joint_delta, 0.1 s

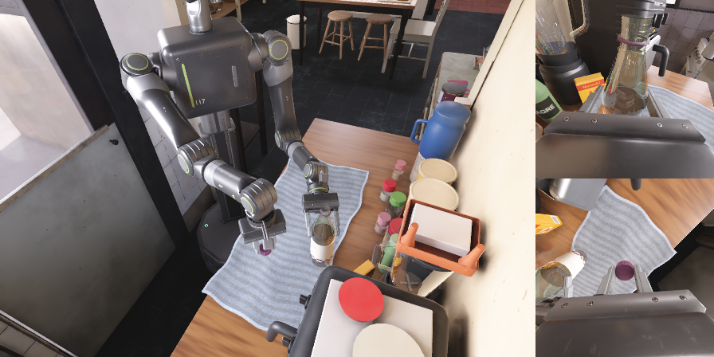R joints 67 -8 43 5 -106 -155, 673 -26 234, 0 0 -100, -6 -100 0, 32. L joints 12 2 95 27 -37 -25, 653 167 173, 91 -30 -30, -31 -95 0, 72. Torso joints 814. Camera 1128 -138 971, -67 20 -71, 34 94 -6

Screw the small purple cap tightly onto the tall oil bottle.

R515491557503429510469 L525475468604466371493
